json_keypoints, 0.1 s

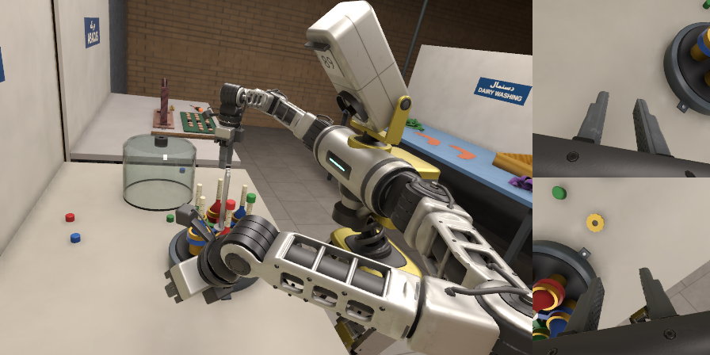R 315 -300 197, -1 2 -100, -51 -86 -1, 42. L 474 202 171, 32 -56 -77, -87 -50 0, 30. Base. Camera 525 645 571, -32 -86 -39, -95 28 16
{"right": {"points": [316.8, -302.4, 316.7, 331.3, -273.5, 197.1, 299.6, -326.7, 196.4]}, "left": {"points": [436.1, 268.6, 263.3, 452.8, 189.2, 171.5, 496.0, 213.9, 171.5]}, "base": [0.0, 0.0, 0.000]}

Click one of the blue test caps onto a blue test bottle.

{"right": {"points": [319.4, -353.5, 303.7, 334.5, -326.0, 183.9, 301.9, -378.5, 183.6]}, "left": {"points": [436.2, 268.8, 263.1, 452.8, 189.3, 171.3, 496.1, 214.0, 171.3]}}
